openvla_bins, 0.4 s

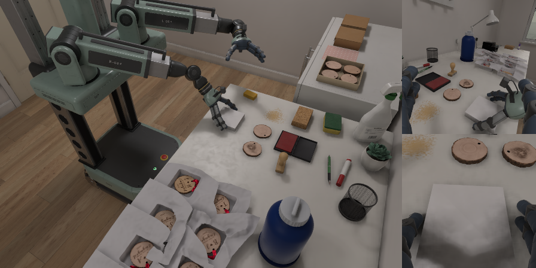R 122 -74 1203, 64 73 24, -44 60 -67, 124, tips 0 -71 146, 12 70 147, -12 70 147. L 187 -321 1164, 5 77 -64, -100 3 -5, 126, tips 0 75 145, 12 -74 147, -12 -74 147. Camera 846, -3 -69 -73

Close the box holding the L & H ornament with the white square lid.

128 128 128 128 128 128 201 128 138 128 128 118 128 128 118 128 128 128 128 128 128 128 255 128 128 128 128 128 128 128 128 128
